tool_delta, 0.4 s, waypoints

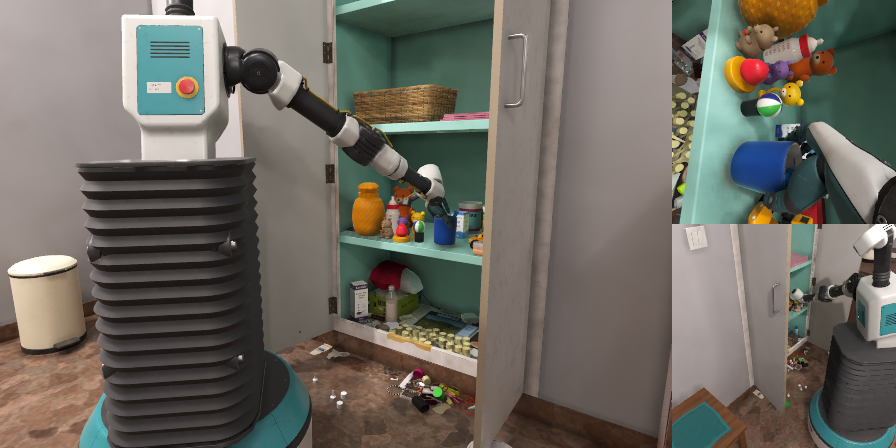R 382 289 1487, 56 83 8, -14 0 99, 71, tips 16 5 124, 20 91 125, 4 91 125, -12 87 121, -27 86 110. Camera 860, 0 19 98, 100 2 0

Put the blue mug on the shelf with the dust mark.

R506500507500500499485t500530496i500483499m500492499r500496500l500502499
